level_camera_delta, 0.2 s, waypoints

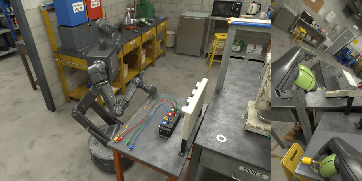R 130 909 1406, 31 75 58, 87 2 -49, 0, tips 15 36 124, 16 56 125, 6 44 69, -10 40 61, -21 39 55. L 128 422 1758, 92 21 -32, -33 -1 -94, 96, tips 15 12 123, 21 -106 124, 4 -106 125, -13 -107 122, -28 -104 102. Base. Camera 947, -2 54 84, 100 3 0

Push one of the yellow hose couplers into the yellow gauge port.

R500490501500500500501t500504499i500496499m500500499r500501499l500500499 L500500500 B500500500
